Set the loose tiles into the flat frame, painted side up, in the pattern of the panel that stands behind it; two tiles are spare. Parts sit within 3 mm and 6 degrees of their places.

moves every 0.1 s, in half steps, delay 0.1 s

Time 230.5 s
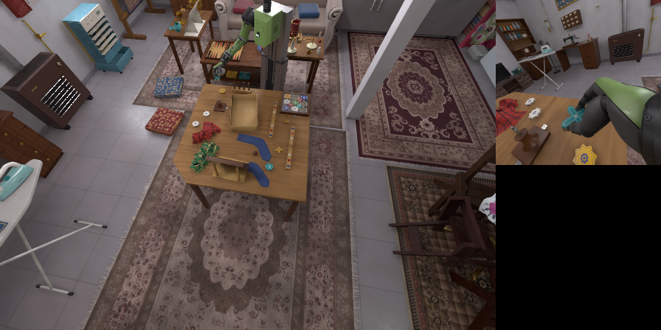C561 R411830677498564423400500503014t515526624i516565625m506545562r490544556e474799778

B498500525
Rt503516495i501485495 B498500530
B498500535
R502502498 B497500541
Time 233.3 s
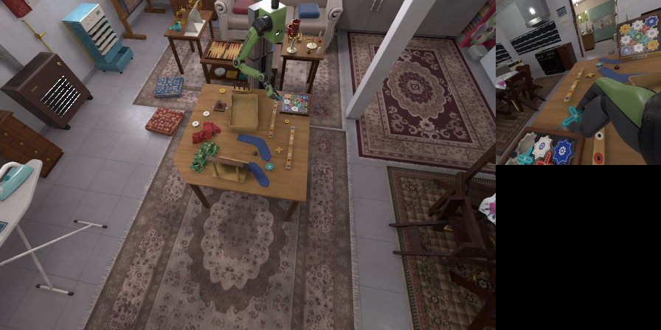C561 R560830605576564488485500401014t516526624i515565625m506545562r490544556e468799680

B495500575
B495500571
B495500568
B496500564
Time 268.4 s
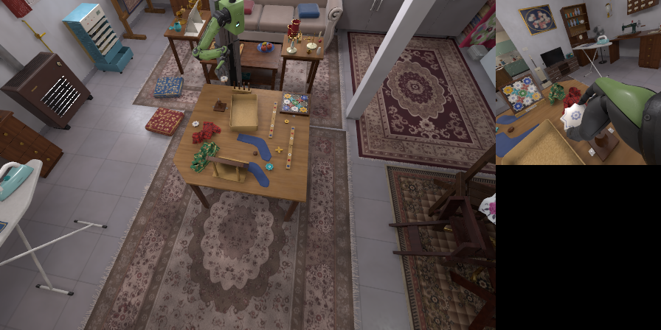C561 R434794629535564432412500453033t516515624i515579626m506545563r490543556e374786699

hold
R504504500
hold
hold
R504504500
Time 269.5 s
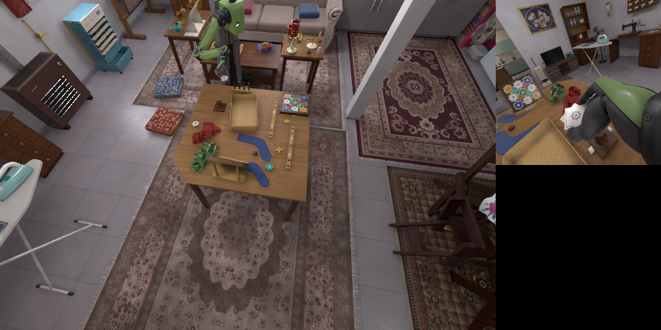C561 R437794628537564433412500452032t515515624i515580626m506545563r490543556e377787697

R510506497 B533501538
B544502549
R512506497500500500500 B552503558
B558503565
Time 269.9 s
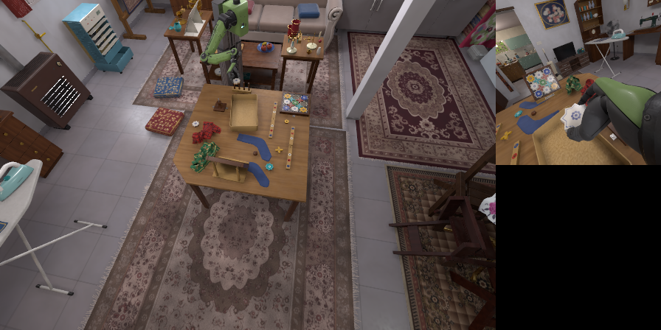C561 R473794616546564439420500440032t515515624i515580626m506545563r490543556e403787676

B563504570
B566504575
B566505575
R506502502 B564505574
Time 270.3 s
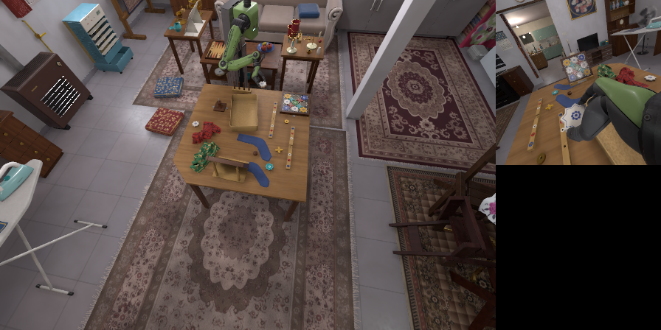C561 R531794606559565451435501424032t515515624i515580626m506545563r490543556e450787650

B561504569
B556504561
B548503554
B539502543
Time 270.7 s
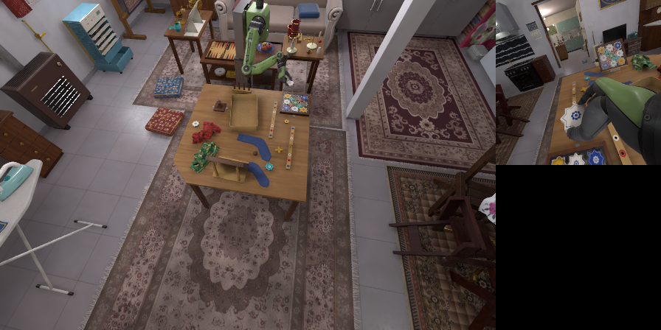C561 R583794609567565463451500413032t515515624i515580626m506545563r490543556e494787636

R496502504 B529501531
B517501519
B506501508
R494500504
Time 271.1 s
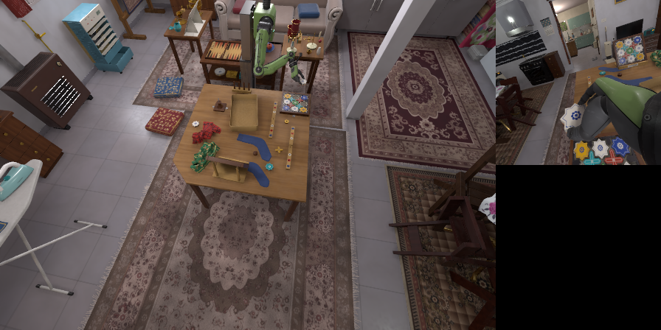C561 R600794612569565467457500410032t515515624i515580626m506545563r490543556e509787633

hold
hold
hold
hold
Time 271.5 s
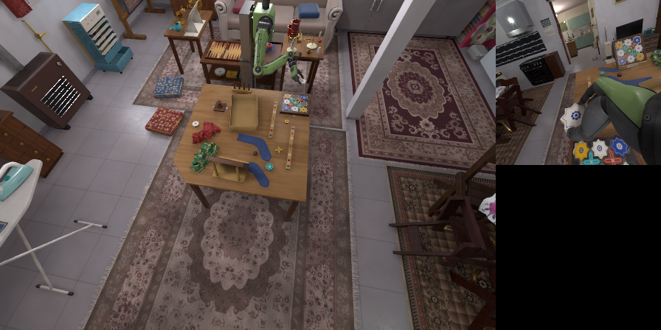C561 R599794612569564467457500410032t515515624i515580626m506545563r490543556e509787633

hold
hold
R508524505502494502500 B500500500
R516546505504486504500
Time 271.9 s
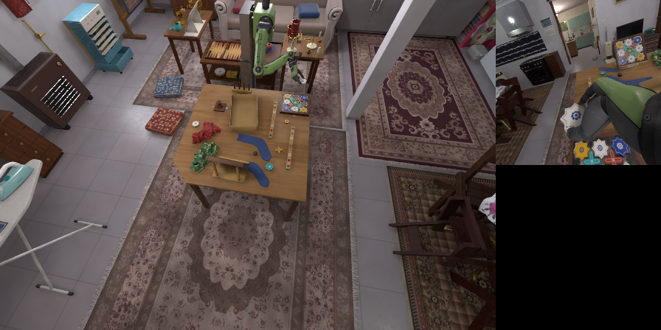C561 R599795613569565469458500409032t515515624i515580626m506545563r490543556e509787634

R521568508504480506500
R525584510505474508500
R529594512505470508500
R531596512506470506500
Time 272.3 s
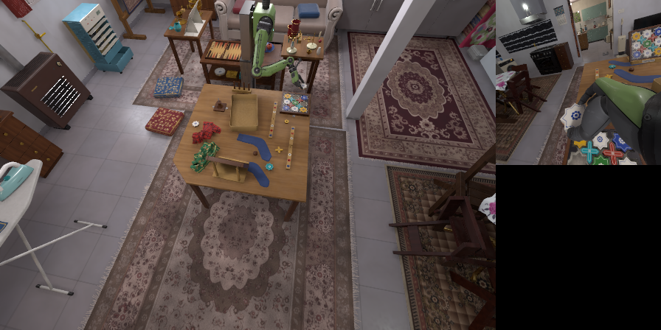C561 R604812614570570484475502403032t515515624i515580626m506545563r490543556e505792638

R533596513506470504500
R531598514504470504500
R529598514502470502500
R529598512500472500500
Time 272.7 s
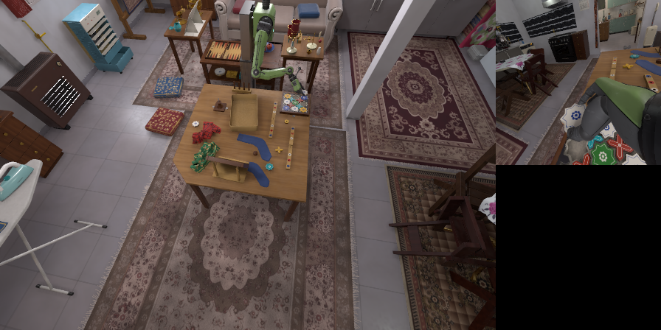C561 R611832617569572501497504400032t515515624i515580626m506545563r490543556e504801647

R527598512498474500500
R525594512496476500500
R519578510496480498500
R512562507496486496500
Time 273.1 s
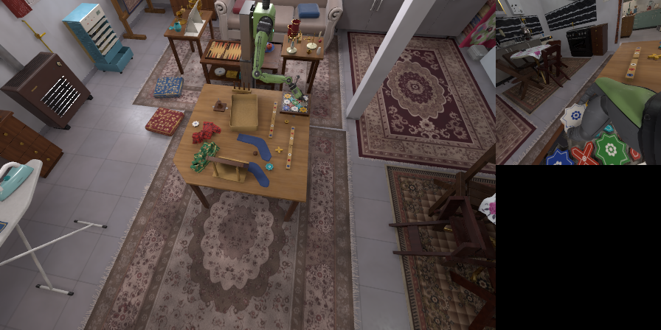C561 R616851619568572512515502401032t515515624i515580626m506545563r490543556e508809656

R506546504496490498500
R502532502498494498500
R502516502498496500500
R500508502
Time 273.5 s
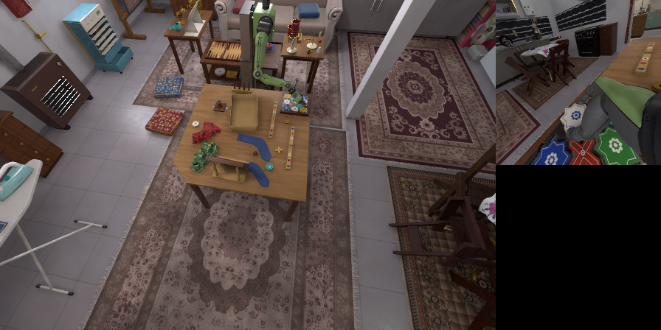C561 R617858620569571515520501402032t515515624i515580626m506545563r490543556e509810658

R500502502500500500500
hold
R500504502
R498512500
R498520500500500502500
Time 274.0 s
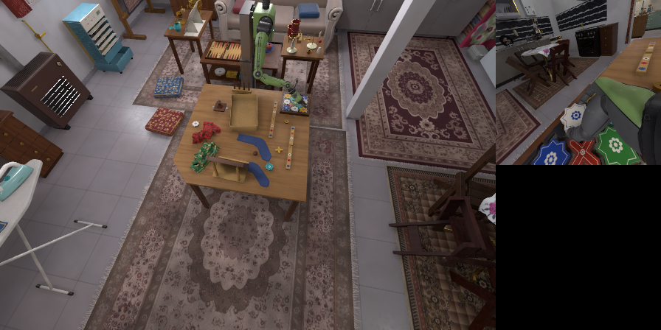C561 R617858620569571515520500402032t515515624i515580626m506545563r490543556e510811659

R498520502
R500516502
hold
R500506502
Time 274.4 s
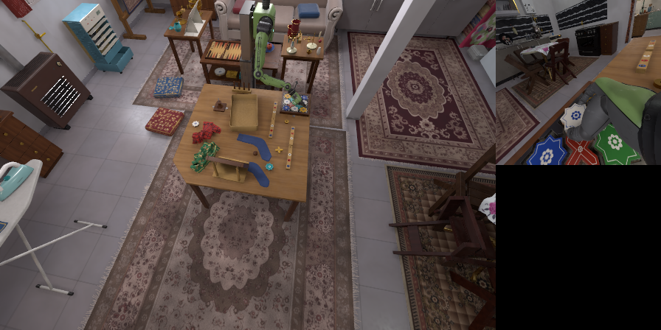C561 R617861619568572515521501402032t516515624i515580626m506545563r490543556e511811660

hold
Rt499517497
Rt499513498i501486498
Rt499504500i500495500
R500502500t500499500i500501500
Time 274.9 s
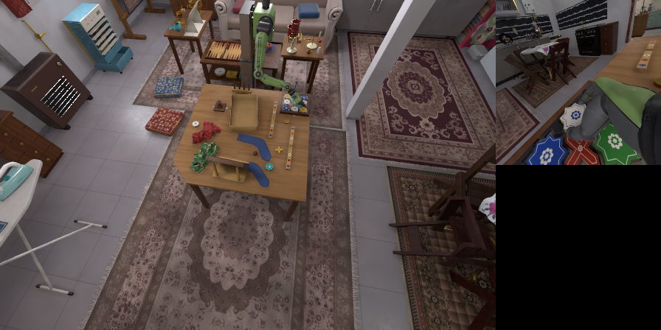C561 R617861620568572515521501402032t516515624i515580626m506545563r490543556e511812660

Rt500497500i500502500
Rt500496500i501503500
R502494500t500496500i501504500
R502484498t499494500i500507500m500499505r500498504
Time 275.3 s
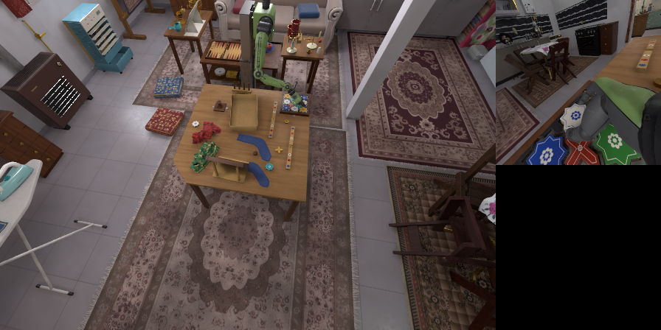C561 R616861620568572515521501402036t517512624i515581626m506545563r490543556e510812660

R500466494500504498500i500505500m500500506r500499505
R501450488502508496500t499497500i500501500m500500506r500499505
R502434480502512494500t499500500m500500506r500499505
R502428472500514494500m500499505r500499505
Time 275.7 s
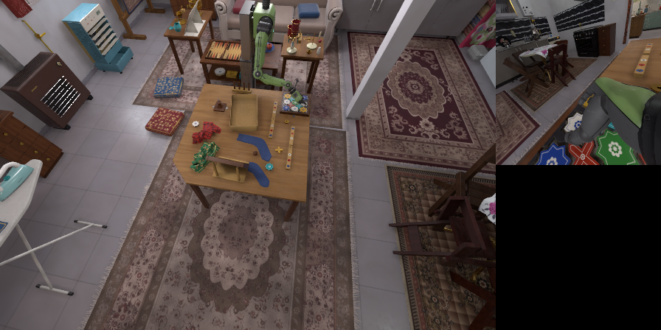C561 R617854618569571513518501402044t516507624i515587626m506545569r490542561e509809657

R504426468501514492500m500499504r500499504
R507428466499514490500
R504438472499512492500
R504452478498510494500
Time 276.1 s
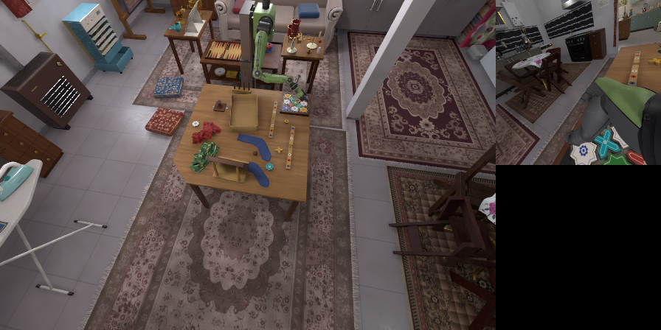C561 R618835610575566505506500400043t515507624i515587626m506544574r490540566e508801647

R503474488
hold
R500504502
hold
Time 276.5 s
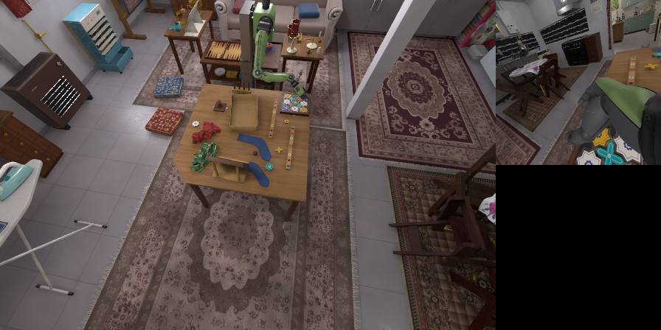C561 R618830607576565502503500400043t515508624i515587626m506544574r490540566e508800645

hold
hold
R498504502
hold
R498506502
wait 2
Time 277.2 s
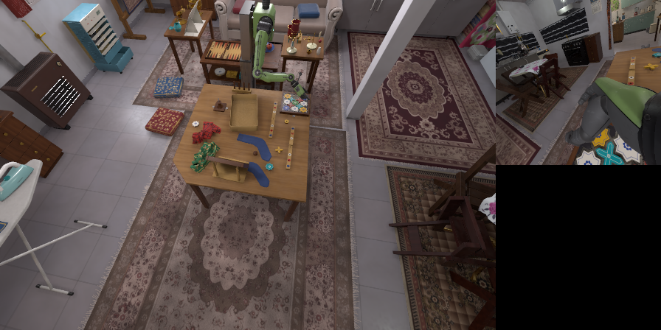C561 R618830607576565502503500400043t515508624i515587626m506544574r490540566e508800645

hold
B499500497
B497500489
B493500478
R496502502 B489500466
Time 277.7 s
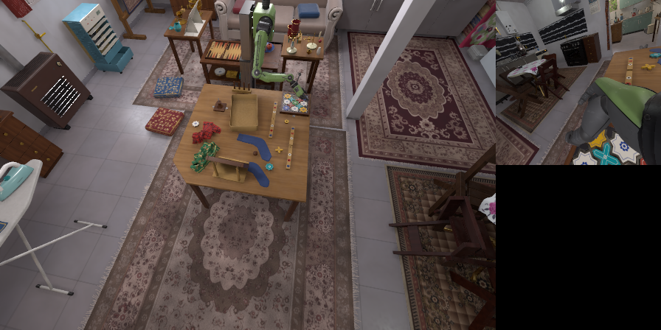C561 R613831604576565500500500400043t515508624i515586626m506544574r490540566e503800645

B485501456
B483501446
R496504504 B480501438
B478501432
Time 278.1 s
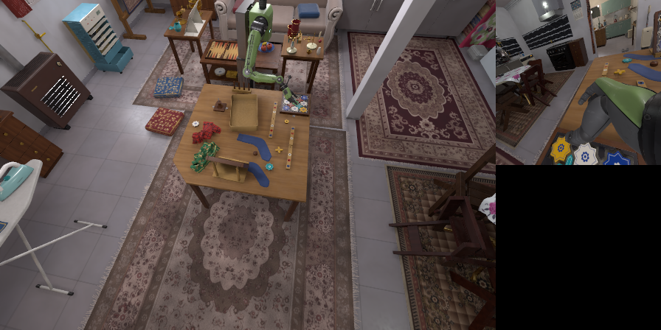C561 R581830593575565488484500401043t515508624i515586626m506544574r490540566e480799650

B476502427
B475502423
R498502502 B475502422
B475502423
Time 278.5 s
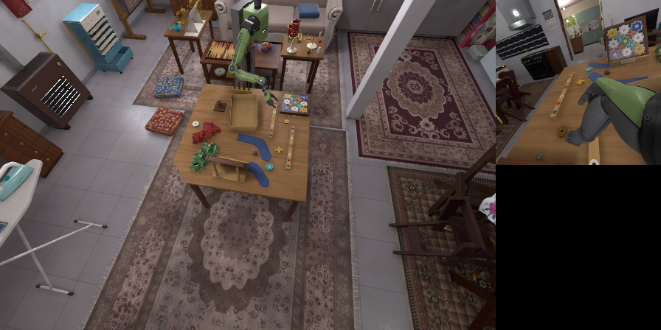C561 R534830585571565471462500407043t515508624i515586626m506544574r490540566e448799664

R502504502 B475502424
B477502429
B479502434
R504504502 B481501441
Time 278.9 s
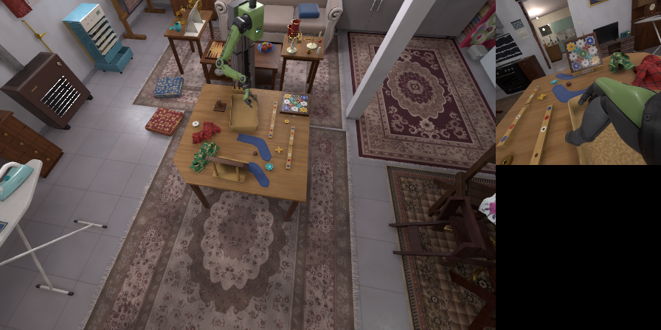C561 R488830588563565456443500418043t515508624i515586626m506544574r490540566e422799683

B483501449
B487501458
R504504500 B491501468
B494501480
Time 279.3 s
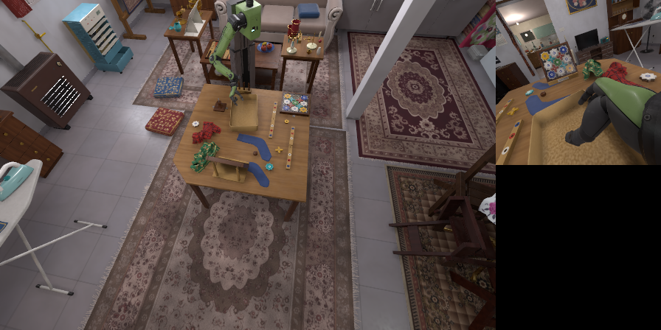C561 R464830594557564449434500425043t515508624i515586626m506544574r490540566e410799695

R506506498 B498501490
R506504500 B506500492
B518500483
R502506498 B530500469
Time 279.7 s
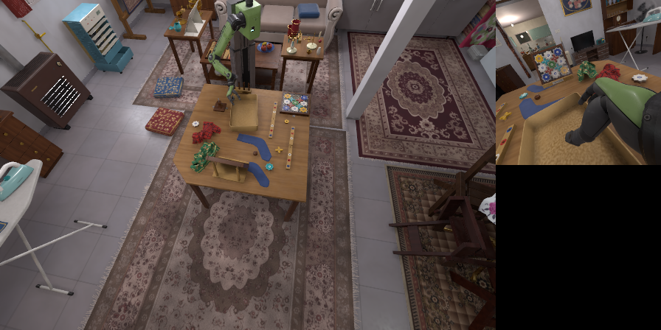C561 R459830594555564447431500427043t515508624i515586626m506544574r490540566e408799699

B541499455
R500508498 B551497444
B558497438
B563496436
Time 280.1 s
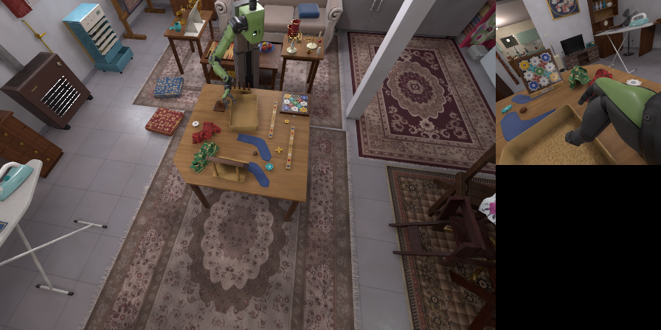C561 R444830580547565440421500439043t515508624i515586626m506544574r490540566e409799691

R502506500 B565496433
B565495433
B562495437
B556496444
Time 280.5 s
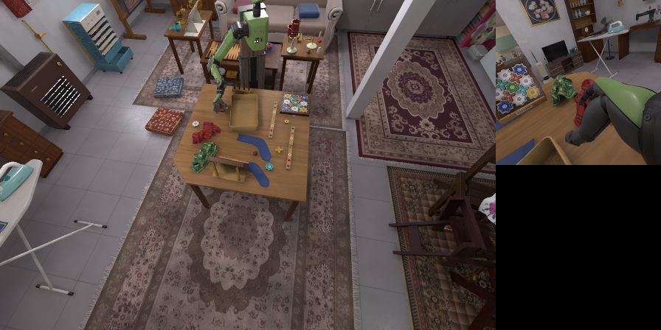C561 R424830568536565433412500453043t515508624i515586626m506544574r490540566e408799685

B549497453
B540497463
R504502502 B529498473
B516499487
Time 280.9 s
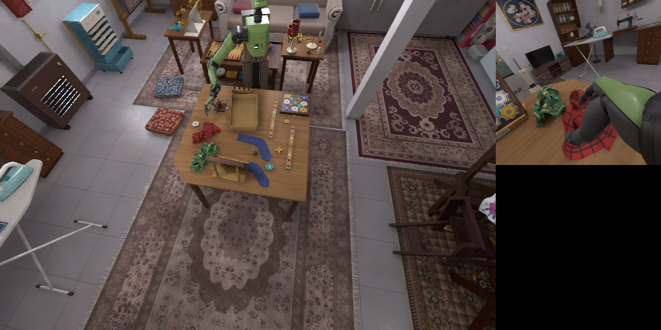C561 R405831560526565428406500466043t515508624i515586626m506544574r490540566e406799677

R504502502
hold
hold
hold
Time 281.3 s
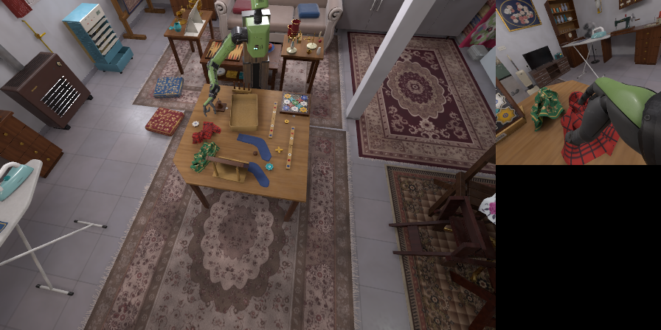C561 R405830560525565428406500467043t515508624i515586626m506544574r490540566e407800676

hold
R502504500
hold
hold
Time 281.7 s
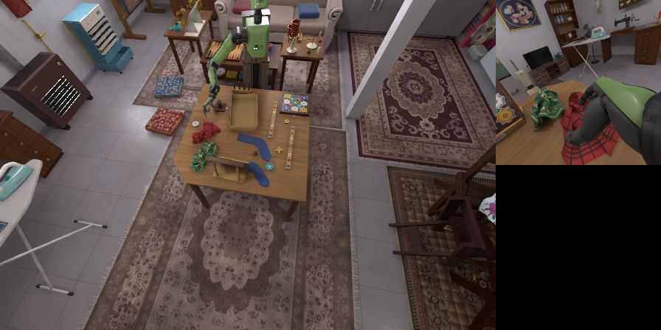C561 R405830560525565428406500467043t515508624i515586626m506544574r490540566e407800676

hold
hold
R483516509502502500500t500491500i500508500 B500500500
R460526519502504500500t500488500i500511500
